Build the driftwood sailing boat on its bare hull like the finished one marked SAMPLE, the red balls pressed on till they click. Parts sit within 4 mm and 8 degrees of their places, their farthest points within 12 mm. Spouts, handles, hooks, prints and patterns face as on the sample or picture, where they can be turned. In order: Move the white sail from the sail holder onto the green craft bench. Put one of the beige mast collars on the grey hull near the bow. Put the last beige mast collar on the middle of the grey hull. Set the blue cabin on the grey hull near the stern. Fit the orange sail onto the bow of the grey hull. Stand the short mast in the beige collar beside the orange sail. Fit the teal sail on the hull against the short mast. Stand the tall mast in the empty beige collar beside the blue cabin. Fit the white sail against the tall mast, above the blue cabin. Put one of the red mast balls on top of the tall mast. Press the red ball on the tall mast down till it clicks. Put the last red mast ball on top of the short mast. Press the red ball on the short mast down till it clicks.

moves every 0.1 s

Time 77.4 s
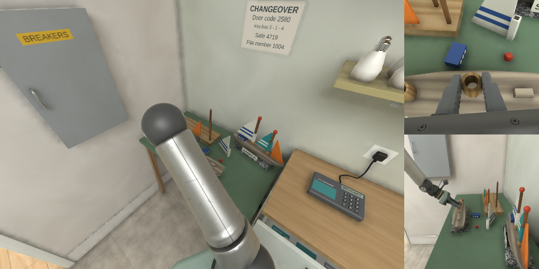C542 R503670400538566565586500450026e481553316 E481541

R499516501
R500515500
R500512500
R500508500
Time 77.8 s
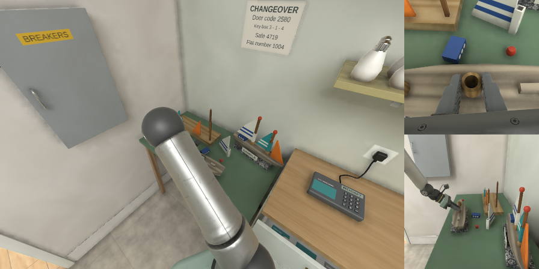C542 R502676400538566565586500450026e479557320 E481541

R500506500
hold
hold
hold
R500500500500500500522
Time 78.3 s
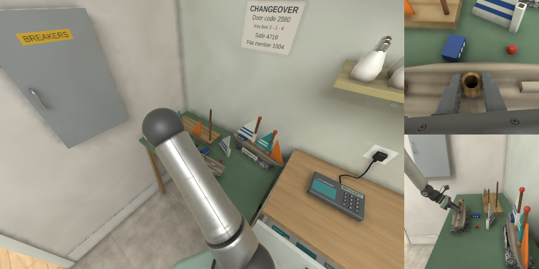C542 R502677400538566565586500450026e479558320 E481541

hold
hold
hold
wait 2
R500494500500500501512
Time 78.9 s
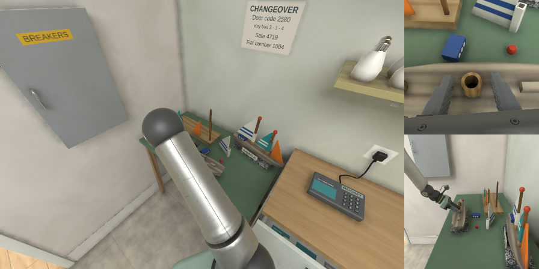C542 R502677400538566565586500450050e479558320 E481541

R500486502500499501500
R500476506497492502500
R499471511491482501500
R501475519487472497500
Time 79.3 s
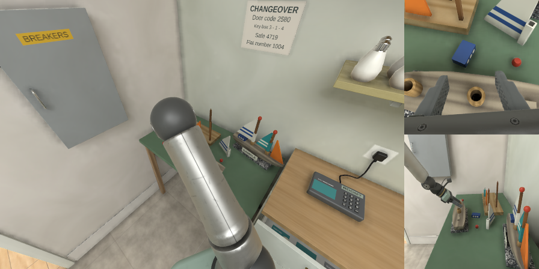C542 R502668403528570566593499462060e487550317 E481541

R501485526486464493500
R503494527486461490500
R503499525487460488500
R502503523489459487500
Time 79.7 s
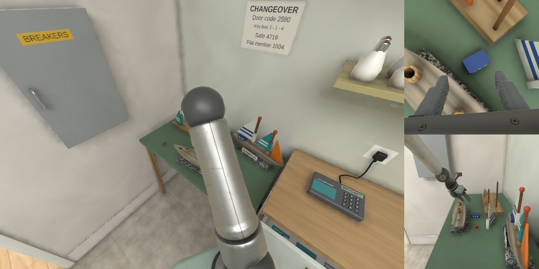C542 R503664415500583556594480528060e503546323 E481541

R503506522490459487500
R503507520491459487500
R503509518492458487500
R504511517492458487500
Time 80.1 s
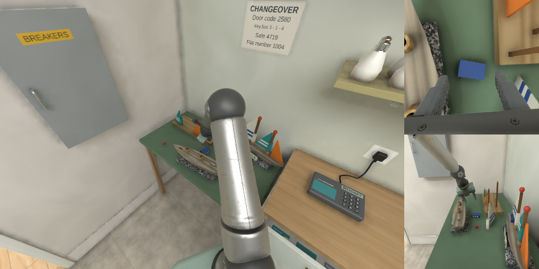C542 R505668424488591539552472581060e517552333 E481541

R504514516492459486500
R503518513492459486500
R503521509492459487500
R503525506491459488500
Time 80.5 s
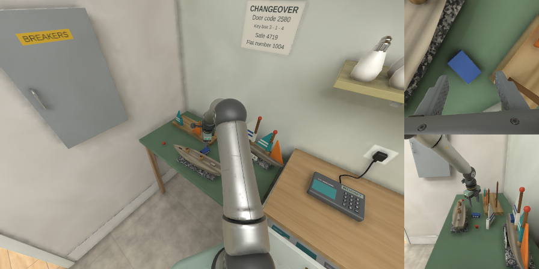C542 R507676429489598519487480597060e523565343 E481541

R503528504490460488500e504539522
R503529502490464489500
R503528501491471491500
R501521500494482495500
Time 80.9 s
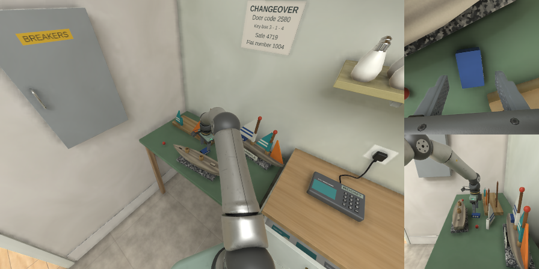C542 R508689430499600501440499580060e523582352 E481541

R500514499498493498500
R500506499
hold
R500500501500500500500
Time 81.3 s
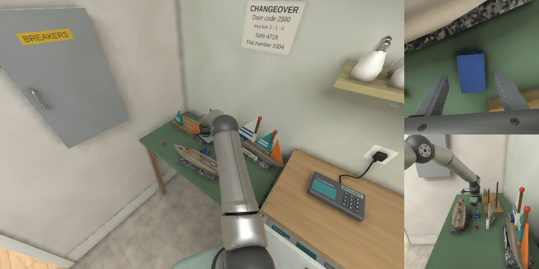C542 R508691429500600500437500578060e522585353 E481541

hold
R500500500
hold
R500501500
R500504500
R500509500
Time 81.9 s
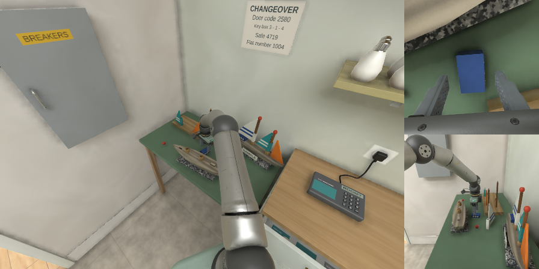C542 R508692430500600500437500578060e522586354 E481541

R500515500
R500518500500501500500
R500515500
R500509500
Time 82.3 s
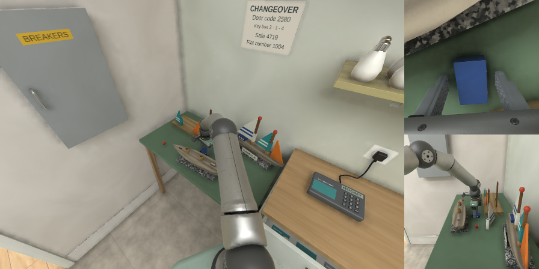C542 R508699429500600500438500578060e522591355 E481541

R500504500
hold
R500500500
hold
R500500500500500500460
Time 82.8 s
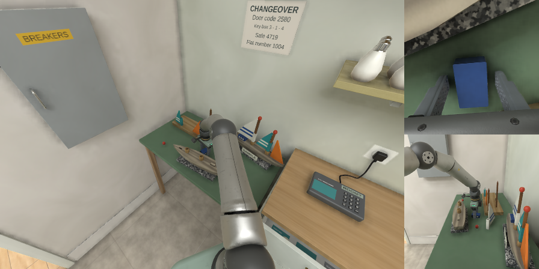C542 R508700430500600500438500578060e522591355 E481541

R500500500500500500460
R500500500500500500460
R500500500500500500490
R500500500500500500490
R500500500500500500490
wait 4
R500494500500499500500
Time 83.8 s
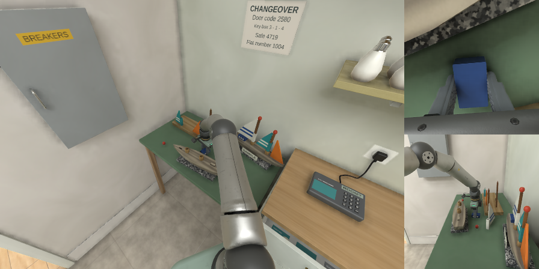C542 R508700430500600500438500578037e522591355 E481541

R500487500500497500500
R501476498500490500500
R501467495500480500500
R503463489500472500500
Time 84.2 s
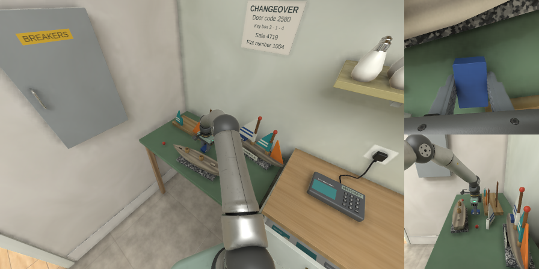C542 R508690429500600500426500567037e523583353 E481541

R504465483499467500500
R505471479499465500500
R506476477499465500500e519471485
R506480475500465500500e520473484
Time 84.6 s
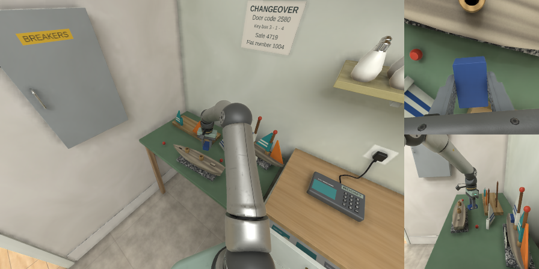C542 R511676420500600500402500520037e530569346 E481541

R507484473500465500500e519475483
R506487471499464500500
R507490470499464500500
R508492468500465500500
